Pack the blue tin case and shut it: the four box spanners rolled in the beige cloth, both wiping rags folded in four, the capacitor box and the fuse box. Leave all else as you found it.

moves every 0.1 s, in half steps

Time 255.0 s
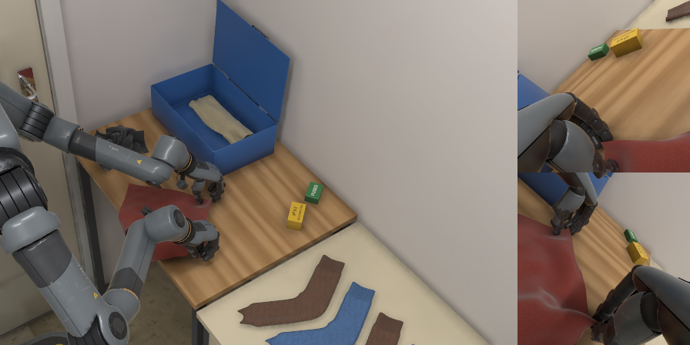C545 R483852527500600500576500565000t516536624i524550625m506551626r487547621e443789424 L487857577500600500409500459021t517472624i525436625m506434625r486433621e376796578

Lt500494500i499507500m500506500r500505500
Lt500494499i499508499m500506499r500505500
Lt500494499i499508499m500506499r500505500
Lt500494500i499507500m500505500r500505500
Lt500496500i499506500m500504500r500505500
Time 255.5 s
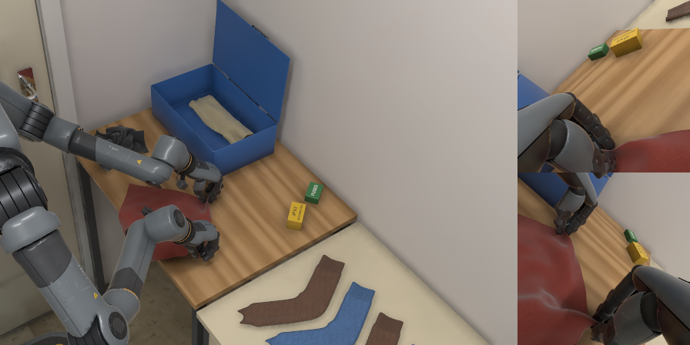C545 R483852527500600500576500565000t516536624i524550625m506551626r487547621e443789424 L487857577500600500409500459002t517464624i524447625m506443624r486441621e376796578

Lt500496500i499506499m500504500r500505500
Lt500494499m500505500r500505500
Lt500493499m500505500r500505500
Lt500497499i500503499m500505500r500505500
Lt501495499m500501500r501506500
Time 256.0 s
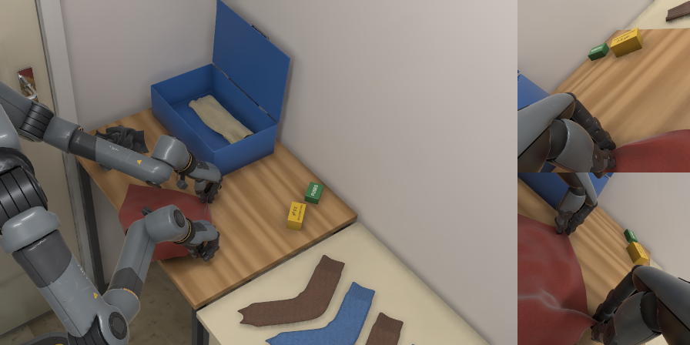C545 R483852527500600500576500565000t516536624i524550625m506551626r487547621e443789424 L487857577500600500409500459000t516463625i524448625m506448625r487448621e376796578

Lt502484495i499510497m500504498
Lt504473490i499515494m500506496
Lt505467485i498519491m500508495
hold
hold
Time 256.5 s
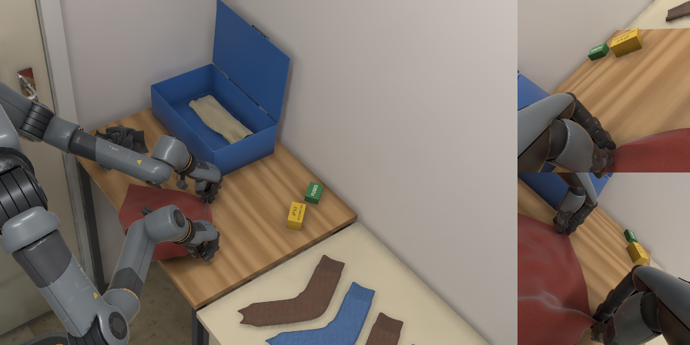C545 R483852527500600500576500565000t516536624i524550625m506551626r487547621e443789424 L487857577500600500409500459000t515460624i524448625m506450624r487453621e376796578

hold
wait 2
R506488499500502498500 L496486497500498498500
R514476499e511490496 L491470496503498496500
R521462498503504496500e516484493 L484456497503498496500
R525454496505506495500 L480448497503496494500
